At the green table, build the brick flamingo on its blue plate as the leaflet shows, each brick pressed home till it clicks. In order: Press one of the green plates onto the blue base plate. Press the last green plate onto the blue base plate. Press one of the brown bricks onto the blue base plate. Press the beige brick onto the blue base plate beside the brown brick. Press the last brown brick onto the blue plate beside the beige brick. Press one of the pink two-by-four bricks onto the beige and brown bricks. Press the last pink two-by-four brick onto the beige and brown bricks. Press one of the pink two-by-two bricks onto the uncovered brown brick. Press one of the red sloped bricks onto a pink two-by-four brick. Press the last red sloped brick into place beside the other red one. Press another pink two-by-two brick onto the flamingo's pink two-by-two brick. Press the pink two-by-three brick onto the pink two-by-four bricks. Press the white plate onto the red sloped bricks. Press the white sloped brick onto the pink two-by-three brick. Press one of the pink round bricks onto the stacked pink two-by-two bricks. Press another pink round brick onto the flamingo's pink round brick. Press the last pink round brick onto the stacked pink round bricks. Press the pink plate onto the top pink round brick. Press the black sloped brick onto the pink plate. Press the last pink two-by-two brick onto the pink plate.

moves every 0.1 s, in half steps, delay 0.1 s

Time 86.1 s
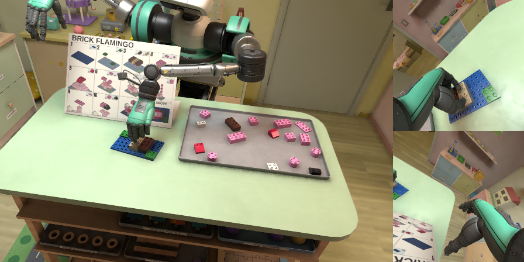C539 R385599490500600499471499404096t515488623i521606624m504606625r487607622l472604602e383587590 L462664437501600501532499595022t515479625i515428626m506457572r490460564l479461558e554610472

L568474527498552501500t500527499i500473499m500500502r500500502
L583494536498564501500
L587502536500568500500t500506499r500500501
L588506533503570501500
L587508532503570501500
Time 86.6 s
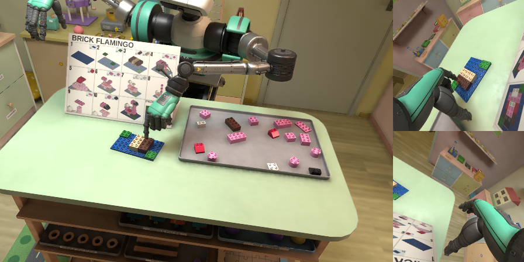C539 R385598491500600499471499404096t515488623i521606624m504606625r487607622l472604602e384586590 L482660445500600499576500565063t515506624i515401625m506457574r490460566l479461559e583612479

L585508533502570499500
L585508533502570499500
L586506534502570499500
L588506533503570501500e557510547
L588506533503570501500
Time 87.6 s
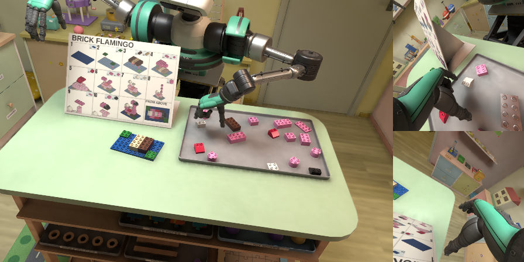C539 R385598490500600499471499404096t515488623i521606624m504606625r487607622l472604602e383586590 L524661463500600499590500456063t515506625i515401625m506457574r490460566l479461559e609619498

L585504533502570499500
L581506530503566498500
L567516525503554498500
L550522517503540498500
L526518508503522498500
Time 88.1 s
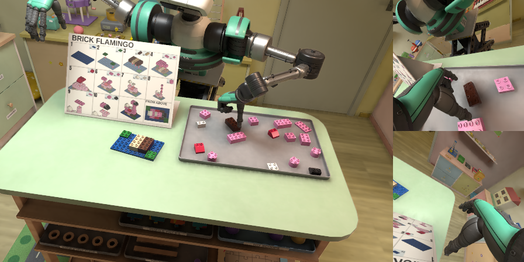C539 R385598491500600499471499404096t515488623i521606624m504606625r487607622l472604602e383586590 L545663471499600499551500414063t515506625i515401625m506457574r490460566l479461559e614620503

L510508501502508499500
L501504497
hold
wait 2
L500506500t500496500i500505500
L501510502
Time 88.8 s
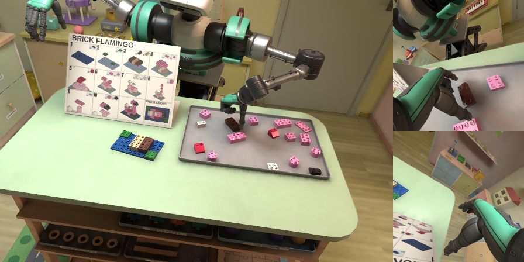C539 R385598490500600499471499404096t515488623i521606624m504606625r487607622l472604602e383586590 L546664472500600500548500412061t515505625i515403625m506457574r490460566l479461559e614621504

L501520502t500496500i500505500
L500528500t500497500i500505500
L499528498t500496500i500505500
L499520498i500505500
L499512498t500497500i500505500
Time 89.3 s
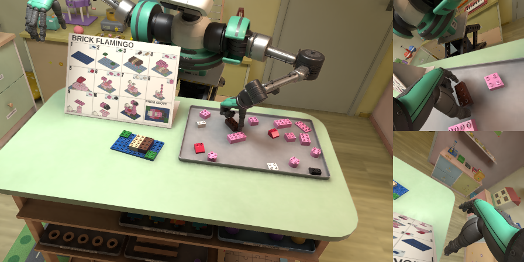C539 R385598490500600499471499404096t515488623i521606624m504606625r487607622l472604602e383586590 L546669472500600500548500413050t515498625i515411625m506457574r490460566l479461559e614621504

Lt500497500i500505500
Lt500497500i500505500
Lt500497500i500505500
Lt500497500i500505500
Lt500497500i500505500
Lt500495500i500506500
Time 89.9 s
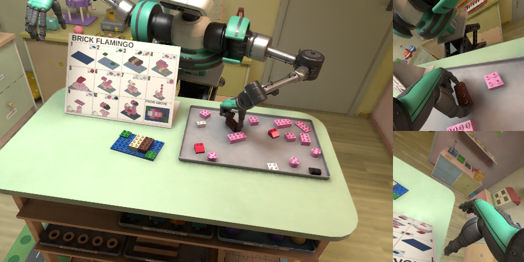C539 R385598490500600499471499404096t515488623i521606624m504606625r487607622l472604602e383586590 L546670472500600500548500413042t515495625i515420626m506457574r490460566l479461559e614622504

Lt500481499i501518497m500500498r500500497l500500498
Lt502469496i503529493m500500497
Lt502466495i503531492m500500497r500500497l501500497
L499500498t503464494i504533491m500500497r500500497
L499480498t502465494m500500497r500500497l501499497e501488502
L495458496500496500500m500500497r500500497e501484502
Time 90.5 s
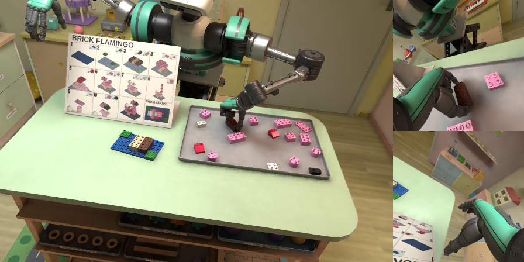C539 R385598490500600499471499404096t515488623i521606624m504606625r487607622l472604602e383586590 L546668472500600500548500413039t515493625i516421625m506457569r490460561l479461555e614621504

L466452486500476500500m500500497r500500497l500500498e496486493
L433462475500454500500m500500497r500499497l500500498e486490481
L412480467500438500500
L406494464500432500500t503465494m500499497l500499498
L403504463500430500500r499499498
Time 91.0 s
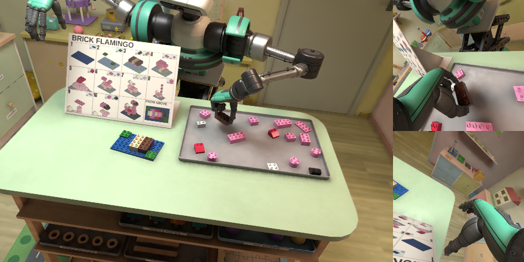C539 R385598490500600499471499404096t515488623i521606624m504606625r487607622l472604602e383586590 L530659466501600500579500438039t514493625i517421625m507456565r491459558l479460552e610619499

L401504464498428501500
L400502462498428501500
L400502462497428502500t504465494m500499499r500498499l500499499e471484471
L400502462497428502500
L401502464497430502500
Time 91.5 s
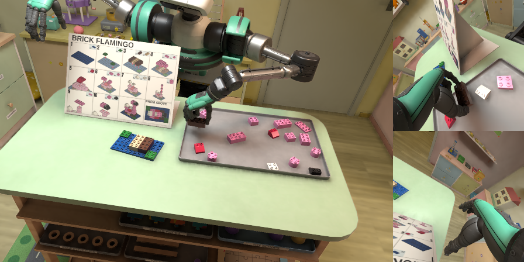C539 R385598490500600499471499404096t515488623i521606624m504606625r487607622l472604602e384586590 L505659457501600500600499496040t515493625i517421625m506455562r490457556l478458551e602617490

L400504462499430503500
L400504462498428501500
L400502462497428502500e418466454
L400502462497428502500e405466455
L400502462498428501500e394468459
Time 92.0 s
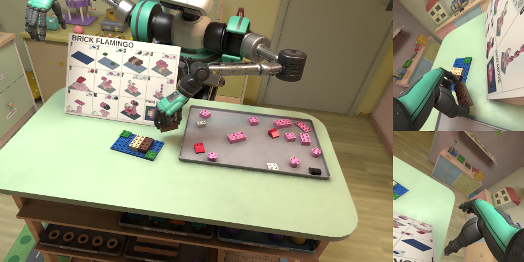C539 R385598490500600499471499404096t515488623i521606624m504606625r487607622l472604602e383586590 L480659448500600501583499555040t516493625i517421625m506455562r490457556l478458550e583611478

L400502462498428501500e379472466
L403502463496430500500e371476475
L407506465497432499500e368484486
L421512470497444499500e383492496
L442518477498458501500e410496503
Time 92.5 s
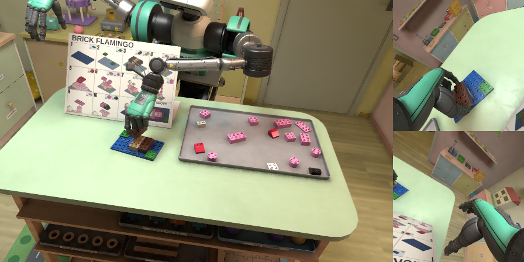C539 R385598490500600499471499404096t515488623i521606624m504606625r487607622l472604602e384586590 L457659439500600501539499592040t516493625i517421625m506455562r490457556l478458550e551606473

L469518488498478501500e453500503
L490508495498492501500e482498501
Le500498500
hold
L499504498
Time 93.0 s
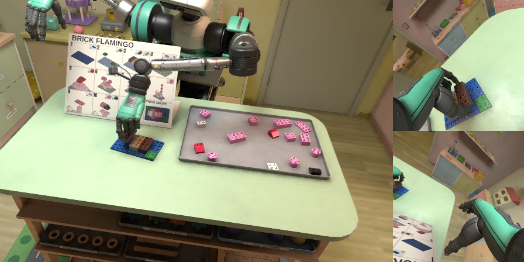C539 R385598490500600499471499404096t515488623i521606624m504606625r487607622l472604602e383586590 L453661438500600500530500596040t516493625i517421625m506455562r490457556l478458550e545607473

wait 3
L499506498500498500500
L497510499
L497520499
L499528498t504465494i502533491
L502526496
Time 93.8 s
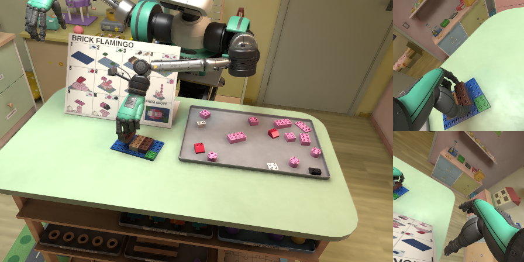C539 R385598490500600499471499404096t515488623i521606624m504606625r487607622l472604602e383586590 L452663438500600500529500596040t516493625i517421625m506455562r490457556l478458550e544608473

L504518495
L502514496
L502516499
L499516498
L499512498t500465493
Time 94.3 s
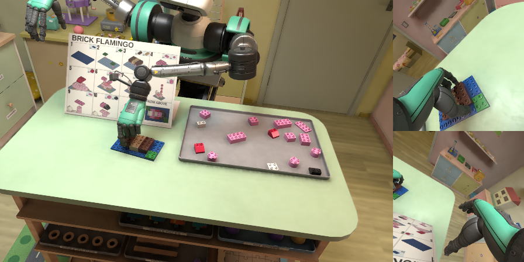C539 R385598490500600499471499404096t515488623i521606624m504606625r487607622l472604602e383586590 L453667438500600500529500596040t518493625i514421625m506455562r490457556l478458550e545610473

L499510498
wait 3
Lt500466494
hold
hold
L499504498t499466494
L499498498
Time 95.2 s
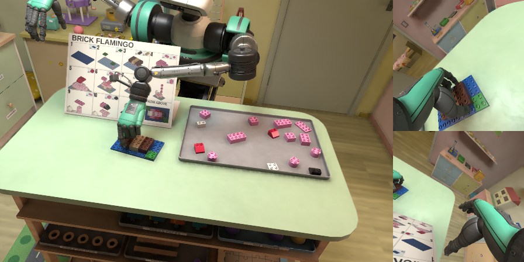C539 R385598491500600499471499404096t515488623i521606624m504606625r487607622l472604602e383586590 L453668438499600500529500596040t517493624i514421625m506455562r490457556l478458550e544610473

L499498498500504500500
L502500499500508500500
L502508499
L500512500
L499512498
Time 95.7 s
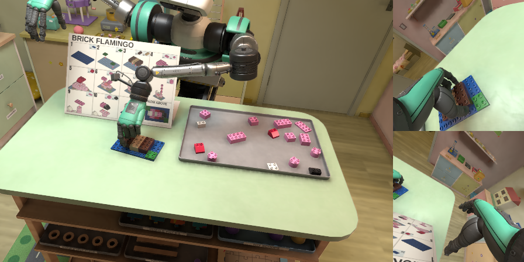C539 R385598490500600499471499404096t515488623i521606624m504606625r487607622l472604602e383586590 L453668438500600500532500595040t515493624i514421625m506455562r490457556l478458550e546611472

L499508498
hold
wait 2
L499512498
L499520498
L501524497
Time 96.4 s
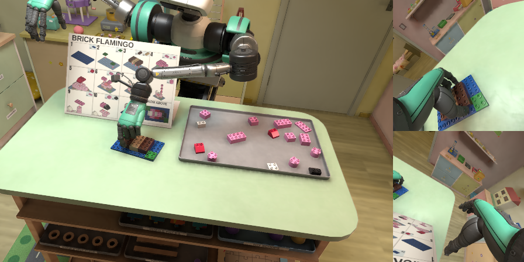C539 R385598491500600499471499404096t515488623i521606624m504606625r487607622l472604602e383586590 L453668438499600499532501595040t514493624i514421625m506455562r490457556l478458550e545611472

L501530497e500500500
L501536497
L501540497
L502544499
L502548499
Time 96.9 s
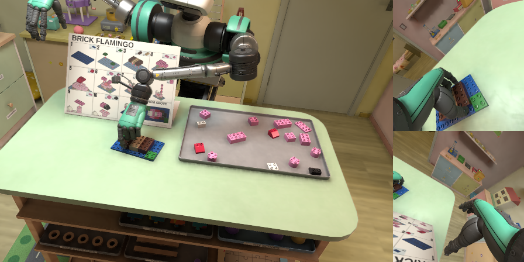C539 R385598491500600499471499404096t515488623i521606624m504606625r487607622l472604602e383586590 L453669438499600499532502595040t514493624i514421625m506455562r490457556l478458550e545611473

hold
L503548498502502496500
hold
hold
L503524498t502473497i504525495
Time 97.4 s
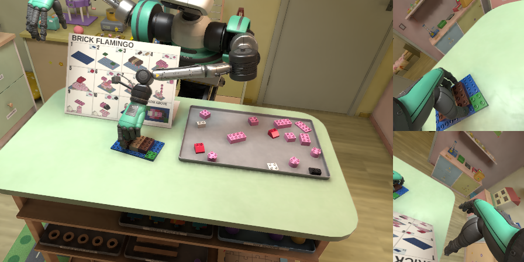C539 R385598491500600499471499404096t515488623i521606624m504606625r487607622l472604602e383586590 L453670438499600499532501595041t514493624i514422625m506455562r490457556l478458550e545612472

L503504498t500491500i501509499
L501500497t500501500i499500500
Lt499501500i499499500
Lt499501500i500498500
L502500499t499501500i500498500
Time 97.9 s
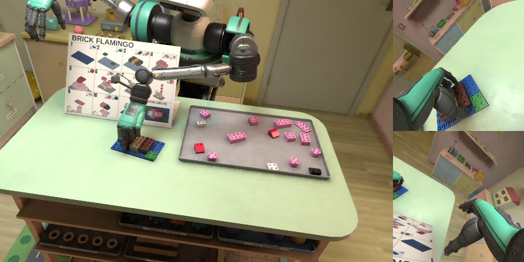C539 R385598490500600499471499404096t515488623i521606624m504606625r487607622l472604602e384586590 L453669438500600500533500595045t514496624i513419625m506455562r490457556l478458550e545611472

L499490498t500504500i500493500m500501502r500501501l500501501
L499480498t501506500i501489500m500501506r500501502l500501503
L499474498t501503500r500502506l501502506e502478503
L501476497t501500500m500500506r500501504l500500504e502478503
L499484498m500500506r500501506l500500502
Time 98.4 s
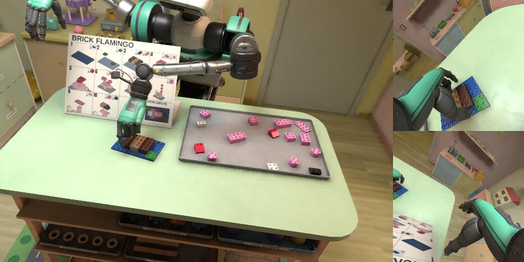C539 R385598491500600499471499404096t515488623i521606624m504606625r487607622l472604602e384586590 L453663438500600500533500595054t515501624i514408625m506456569r490459561l478460555e546608473

L499498498t500498501i501500501m500501505r500501505l500500502
hold
Lr500500502
Ll500500502
hold
L509500499500498500500t500496500i500504500l501501502
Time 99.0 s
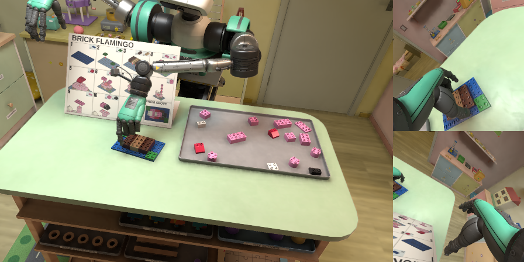C539 R385598490500600499471499404096t515488623i521606624m504606625r487607622l472604602e383586590 L453662438500600500533500595052t515499625i515408626m507457574r490460566l478460559e546608473

L524490502500494500500t500491500i500509500
L553486506500488500500t500493500i500507500r500500499l501500500
L582492509500480500500t500501500i500499500r499500500
L605500511500476500500t500498500i500501500r500500501e586482507
L618504513502474499500t501492499i501510499r500500499
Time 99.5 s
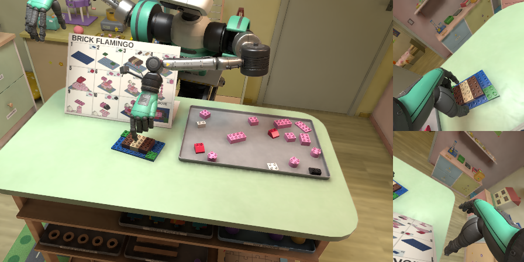C539 R385598490500600499471499404096t515488623i521606624m504606625r487607622l472604602e383586590 L469660440499600499520501598043t515493625i515414626m507457574r490460566l479461559e559605473

L621506515502472499500t501478497i501523497m500500497r500500497l500500498
L621506515502472499500t500501500i500499500m500500501r500500501l500501500
L621506515501472497500t499506501i499492501r500500501l500500501e596498531
L621508515501472497500t499510501i499488501e593500537
L621508515501472497500t500504500e592504545
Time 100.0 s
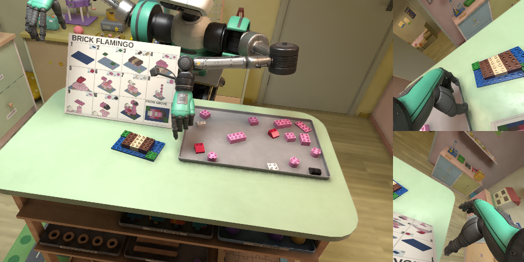C539 R385598490500600499471499404096t515488623i521606624m504606625r487607622l472604602e383586590 L500660445499600499496501600036t515488625i515418626m506457574r490460566l479461559e584606480

L621508515502472499500e592512552
L621506515502472499500e590514560
L621508515502472499500e588520568
L619502515501472497500
L617506516501472497500
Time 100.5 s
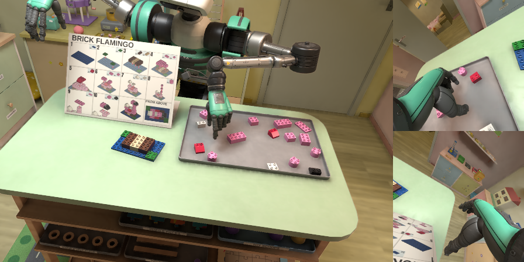C539 R385598490500600499471499404096t515488623i521606624m504606625r487607622l472604602e383586590 L531661450499600499472500596038t515490625i515416626m506457575r490460566l479461560e607610495

L600512514501476497500
L575520508502482499500
L544522504502490499500
L519516500
hold
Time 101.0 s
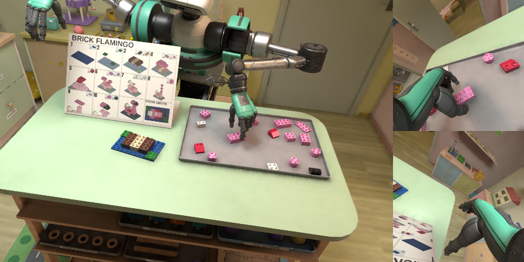C539 R385598490500600499471499404096t515488623i521606624m504606625r487607622l472604602e383586590 L547664452499600500459500591038t515490625i515416626m506457575r490460566l479461560e616616508

L499504498
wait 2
L502506499t500494500i500505500
L504510500500502500500
L504520500t500495500i500505500
L502526499t500496500i500505500
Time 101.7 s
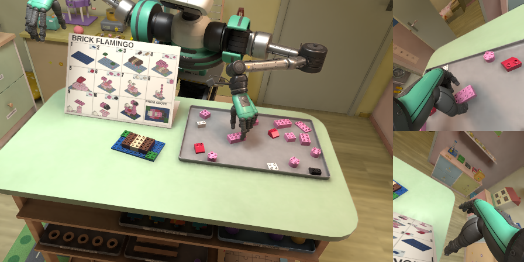C539 R385598490500600499471499404096t515488623i521606624m504606625r487607622l472604602e383586590 L548666452500600500460500592031t515484625i515421626m506457575r490460566l479461560e617617509

L499526498t500497500i500506500
L499520498t500497500i500506500
L499512498t500496500i500506500
Lt500495500i500506500
Lt500495500i500506500
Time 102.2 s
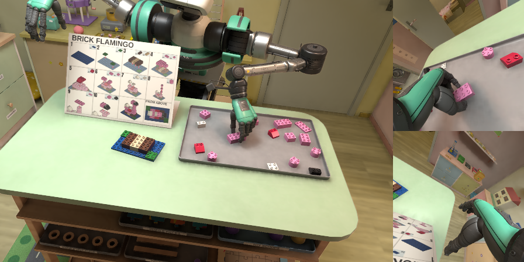C539 R385598490500600499471499404096t515488623i521606624m504606625r487607622l472604602e383586590 L548670453500600500460500592021t515479625i515430626m507457575r490460566l479461560e617617509

Lt500495500i500506500
Lt500495500i501507500
Lt501489497i502512496m500500498r500500499l500500499
Lt502477493i504523491m500500497r500500497l500500497
Lt503467487i505531485m500500497l501500497
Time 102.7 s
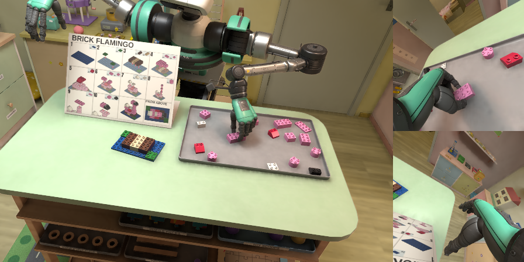C539 R385598490500600499471499404096t515488623i521606624m504606625r487607622l472604602e383586590 L548670453500600500460500592015t515476624i516435625m507457573r490460565l478461558e617617509

Lt503467488i505530487m500500497r500500497
Li504531487m500500497r500500497l501499498
L499498498m500500497l500500498
L499480498t504468488i505531486m500500497r500500497l500500498
L493460497500502500500m500500497l500500498
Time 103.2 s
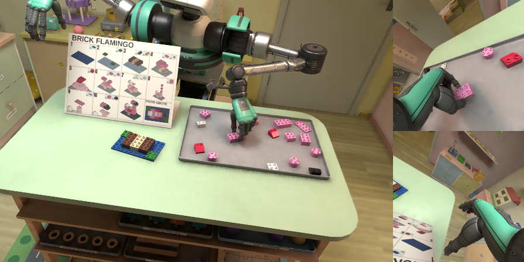C539 R385598490500600499471499404096t515488623i521606624m504606625r487607622l472604602e383586590 L548668453500600500460500592014t515475624i516435626m507457568r490460560l479460555e617617509

L461454489500508500500m500500497r500499497l500499498
L423462481500516500500
L394480475500524500500m500499497r500499498l500499498e436458422
L380496475502526499500e426456421
L376502472500528500500e415462425
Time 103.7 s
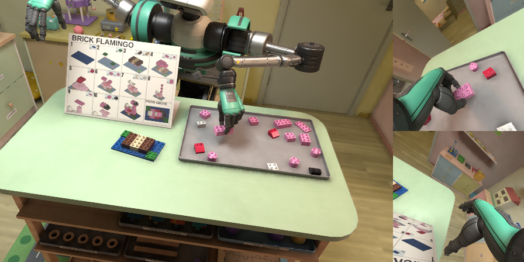C539 R385599490500600499471499404096t515488623i521606624m504606625r487607622l472604602e383587590 L529660448500600500474500597015t515475624i515435625m507456563r490459557l478459552e605609494

L374502473500528500500m500499499r499499499l500499499
L376502472500528500500
L374502473501528502500
L374504473499528503500e410488459
L374504473499528503500e407492465
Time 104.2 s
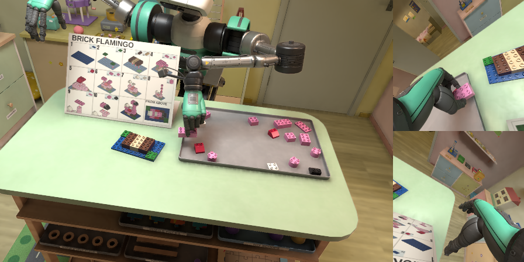C539 R385598490500600499471499404096t515488623i521606624m504606625r487607622l472604602e384586590 L500659442501600501496499600015t515475624i515435625m507455563r490458556l478458551e585605480

L376504472499528503500e406494473
L376506472499528503500e405500478
L377504471499526503500e405502485
L383506473501526502500e408508490
L405510478498522501500
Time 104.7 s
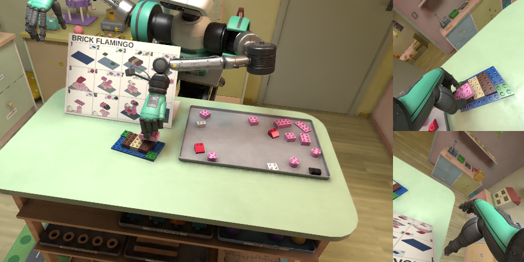C539 R385598490500600499471499404096t515488623i521606624m504606625r487607622l472604602e384586590 L465659435501600501523499597015t515475624i515435625m507455563r490458556l478458551e554605473

L433520482498516501500
L465514488
hold
hold
hold
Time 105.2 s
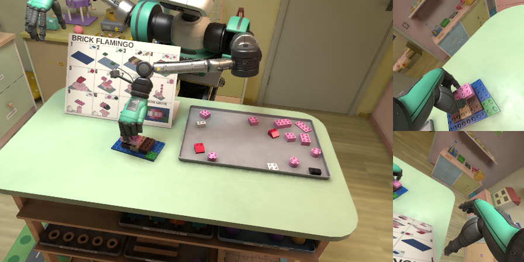C539 R385598490500600499471499404096t515488623i521606624m504606625r487607622l472604602e384586590 L456661434500600500529500596015t515475624i515435625m507455563r490458556l478458551e547607473

L500504496
hold
hold
hold
L502506499500502500500
L503512498500504500500
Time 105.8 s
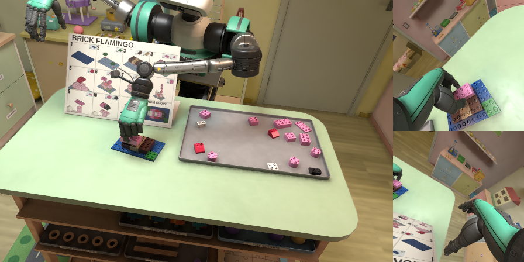C539 R385598490500600499471499404096t515488623i521606624m504606625r487607622l472604602e384586590 L456661433500600500530500595015t515475624i515435625m507455563r490458556l478458551e547607473

L502516499500504500500
L501516497
hold
hold
hold
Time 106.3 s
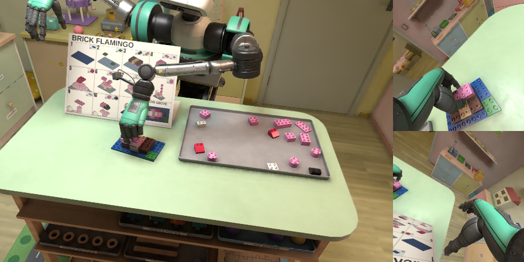C539 R385598491500600499471499404096t515488623i521606624m504606625r487607622l472604602e384586590 L456663433500600499532501595015t515475624i515435625m507455563r490458556l478458551e548608473

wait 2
L499504498
L499500498
L500500500
hold
L500506500
L499512498
hold
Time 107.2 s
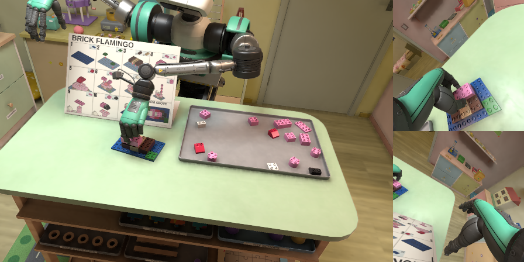C539 R385598490500600499471499404096t515488623i521606624m504606625r487607622l472604602e384586590 L456663433500600500531500595015t515475624i515435625m507455563r490458556l478458551e548609473

L499508498
hold
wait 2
L499516498
L499522498
L499528498
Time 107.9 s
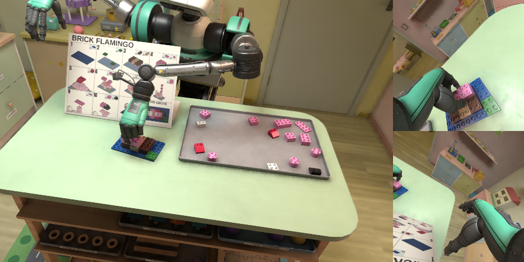C539 R385598491500600499471499404096t515488623i521606624m504606625r487607622l472604602e384586590 L456663433500600499531501595015t515475624i515435625m507455563r490458556l478458551e548609473

L501534497
L501538497
L501540497e500502500
L501546497
L501550497
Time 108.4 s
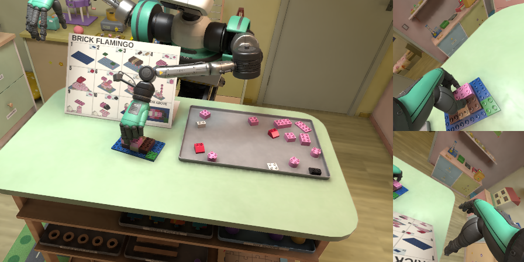C539 R386598491500600499471499404096t515488623i521606624m504606625r487607622l472604602e384586590 L456664433499600498531502595015t515475624i515436625m507455563r490458556l478458551e548609473

hold
L501550497
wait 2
L502524499t502475493i504523492r500499500
L502502499t501491498i501508498
L501500497t500501500i500501500r500501500
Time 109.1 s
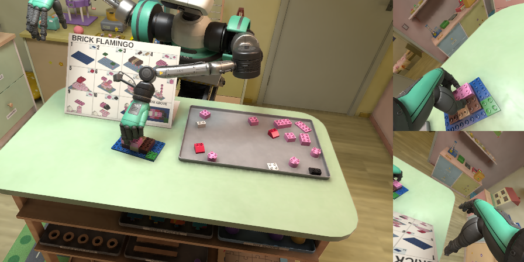C539 R385598491500600499471499404096t515488623i521606624m504606625r487607622l472604602e383586590 L456664433499600499531501595016t515475624i515435625m507455563r490458556l478458551e548609472

Lt500501500i500499500r500501500
L500500500t500501500i500498500
L500498500t500501500i500498500
L499480498t500504500i500494500m500501502r500500501l500501501
L506462499t500509500i500488500m500501505r500501504l501503503
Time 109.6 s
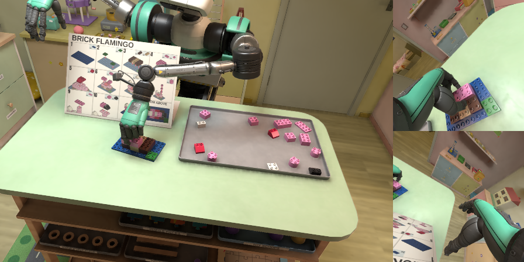C539 R385598491500600499471499404096t515488623i521606624m504606625r487607622l472604602e384586590 L456663433500600500532500595021t515479624i515432625m507455563r490459556l478458551e548608473

L541460510500508500500t500514500i500484500m500500506l501502505e551472504
L581472521500516500500t500516500i500482500m500500506r500501506l501501503e597478506
L609488530502520499500t500517500i500482500m499500506r500500505l500500502e628490514
L621500534502522499500t500513500i500486500m499501505r500500504l500500503e639502526
L623506538502524499500e640508539
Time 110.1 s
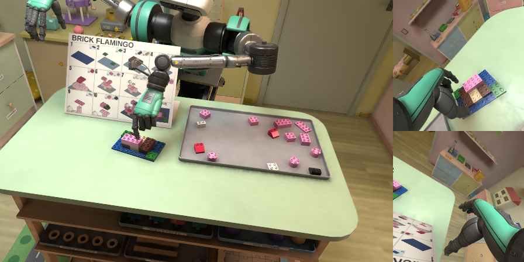C539 R385598491500600499471499404096t515488623i521606624m504606625r487607622l472604602e384586590 L473655439500600499542501591056t515501624i515406625m506456572r490460564l478460556e571605475

L623508538502524499500r500500502e637514553
L622508536502524499500l501500502e631520566
L623512538502524499500e626526580
L623514538502524499500e618530595
L623514538502524499500
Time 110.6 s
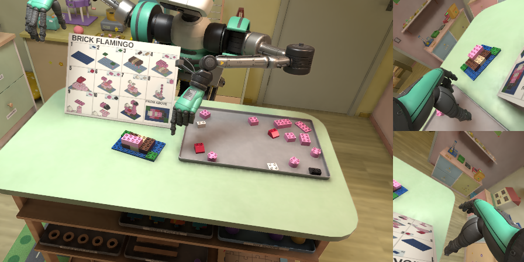C539 R385598490500600499471499404096t515488623i521606624m504606625r487607622l472604602e384586590 L504656449500600499560501580062t515506624i515401625m506457574r490460566l479461559e604611493

L623516538503524498500
L622516536503524498500
L621516537502524499500
L621516537502524499500
L621514537502524499500
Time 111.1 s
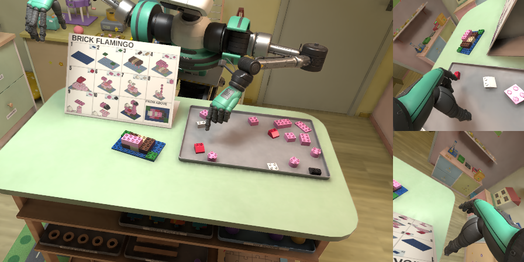C539 R385598490500600499471499404096t515488623i521606624m504606625r487607622l472604602e383586590 L536659459499600499575501566062t515506624i515401625m506457574r490460566l479461559e624621525

L622512536502524499500e521540623
L623512538503524498500e506544614
L623510538503526498500e497540595
L622508536502526499500e492532584
L622506536502524499500e489526570
